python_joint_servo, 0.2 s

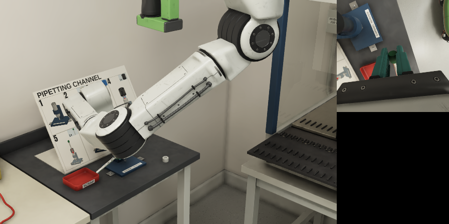R joints -73 55 94 87 -72 -81 -101, 756 87 121, -2 -30 -95, -100 7 0, 19. Torso joints 579. Base. Camera -357 832 840, 70 -60 -40, -65 -76 0
arm.servo_j([-1.272, 0.962, 1.639, 1.518, -1.264, -1.419, -1.759])
arm.gripper.move(0.019)
torso.move(0.579)
base.move(0.000, 0.000, 0.000)

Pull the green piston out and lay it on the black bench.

arm.servo_j([-1.196, 0.995, 1.757, 1.520, -1.051, -1.368, -1.791])
arm.gripper.move(0.013)
